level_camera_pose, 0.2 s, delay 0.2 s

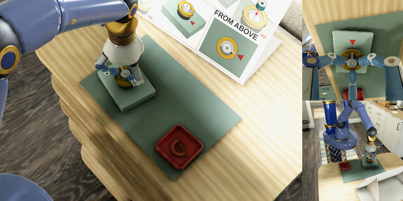R -65 867 566, 0 100 0, 100 0 7, 31, tips 0 -25 132, 19 11 132, -20 11 132. Base. Camera 933, 0 87 49, 100 0 0
R484717391500600500600500507031t500500500i500500500m500500500 B500500500

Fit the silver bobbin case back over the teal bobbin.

R482699388500600500600500507039t500497500i505503500m496502500
